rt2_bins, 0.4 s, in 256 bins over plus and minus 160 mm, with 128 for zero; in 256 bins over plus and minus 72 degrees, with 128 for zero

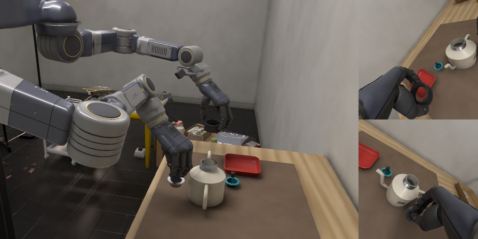R 472 70 955, 0 0 -100, 94 -34 0, 5, tips 15 37 123, 21 55 125, 4 58 125, -13 51 122, -28 53 109. L 551 308 1008, 0 0 -100, -90 43 0, 50, tips 15 -12 125, 23 -76 125, 6 -77 125, -10 -43 56, -22 -42 51. Base. Camera 579 -669 1388, -14 92 -36, 99 16 5

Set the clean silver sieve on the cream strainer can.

0 168 145 181 128 129 170 255 128 130 128 128 128 128 128 128 128 128 128 128 128 128 128 128 128 128 128 128 128 162 128 128 128 128 128 128 128 128 128 128 128 128 128 128 128 128 128 128
